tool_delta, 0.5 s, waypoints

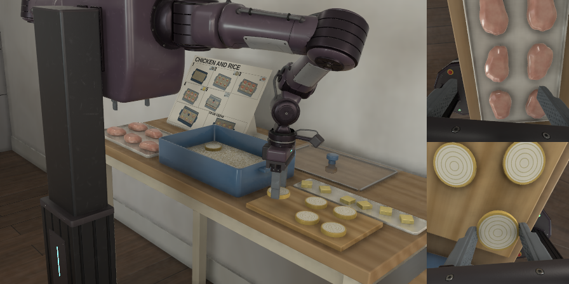R 177 498 1136, 0 100 0, -37 0 -93, 57. L -277 420 1666, 1 100 0, 84 -1 55, 110. Base. Camera 560, 1 31 95, 100 -2 0

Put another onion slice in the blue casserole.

R414448441500500500497 L501500500 B500500500
